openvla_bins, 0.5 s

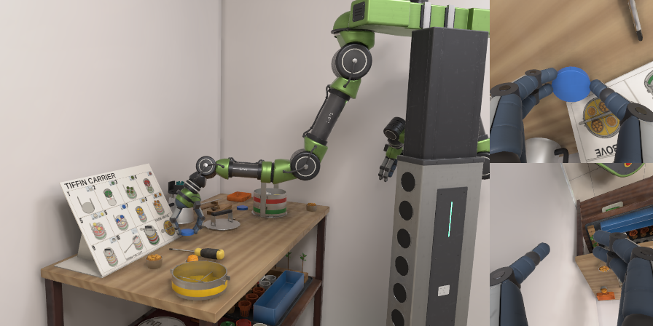R 619 55 1859, -16 92 36, -65 17 -74, 56, tips 0 -37 145, 12 36 146, -12 36 147. L -205 239 1533, -4 98 21, -89 7 -45, 44, tips 0 32 145, 12 -26 146, -12 -31 147. Base. Camera 1342, 2 -99 -15

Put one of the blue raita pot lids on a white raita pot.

128 128 128 128 128 128 113 128 128 128 128 128 128 128 128 128 166 86 205 128 133 128 58 128 128 128 128 128 128 128 128 128 128 128 128
